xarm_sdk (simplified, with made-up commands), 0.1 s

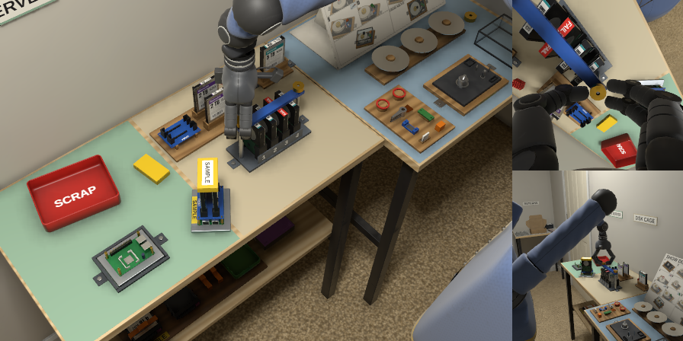R 684 215 125, 1 0 -100, -78 62 -1, 25, tips 0 -25 158, 15 23 160, -15 23 160. Camera -95 732 1170, 50 -36 -79, -58 -81 0
arm.set_servo_cartesian([683.7, 214.5, 125.3, -179.6, 0.4, -128.6])
arm.set_gripper_position(142)
arm.move_thumb(0.0, -25.0, 158.4)
arm.move_index(15.2, 22.7, 160.2)
arm.move_middle(-15.2, 23.0, 160.4)

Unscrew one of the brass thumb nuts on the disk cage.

arm.set_servo_cartesian([683.3, 213.5, 123.8, -179.6, 0.3, -154.2])
arm.set_gripper_position(139)
arm.move_thumb(0.0, -24.1, 158.3)
arm.move_index(15.2, 22.5, 160.1)
arm.move_middle(-15.2, 22.3, 160.2)
